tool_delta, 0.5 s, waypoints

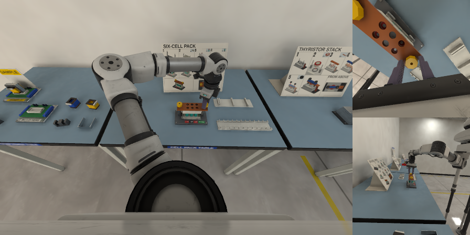R 157 472 445, 1 100 0, 53 0 85, 37. Base. Head 0 53. Camera 1408, 0 80 60, 100 0 0

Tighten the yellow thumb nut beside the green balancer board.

R500500500500500459500 B500500500 E500499
